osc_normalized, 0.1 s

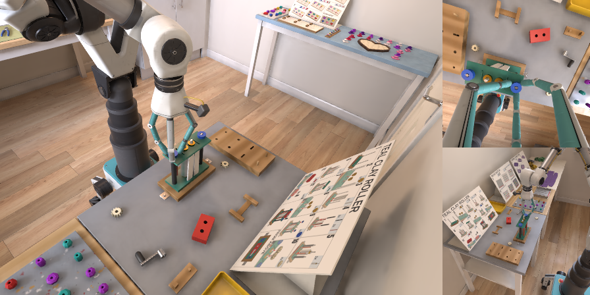R 471 -141 152, 0 0 -100, -24 -97 0, 24, tips 0 -19 198, 16 9 199, -15 9 199. Base. Camera 835 -450 637, -41 60 -69, 76 64 10

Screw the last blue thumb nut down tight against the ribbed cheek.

[0.001, 0.001, 0.009, 0.001, 0.001, 0.056, 0.71, 0.000, 0.000, 0.000, 0.000, 0.000, 0.000, 0.000, 0.000, 0.000, 0.000, 0.000, 0.000]
